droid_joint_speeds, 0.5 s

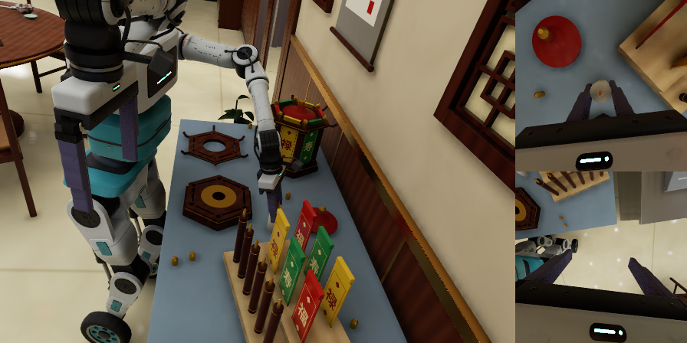R joints 141 -2 89 82 39 98 96, 285 -542 470, 0 0 -100, 0 -100 0, 128. L joints 96 -10 -124 62 -82 55 -116, 555 -70 66, 26 -3 -96, -14 -99 0, 39. Torso joints 384. Base. Camera 551 -958 834, -7 82 -57, 97 19 15

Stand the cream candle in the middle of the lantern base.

[0.00, 0.00, 0.00, 0.00, 0.00, 0.00, 0.00, 0.00, 0.15, 0.07, 0.05, 0.19, 0.02, 0.06, 0.08, 0.75, 0.000, 0.000, 0.000, 0.000]
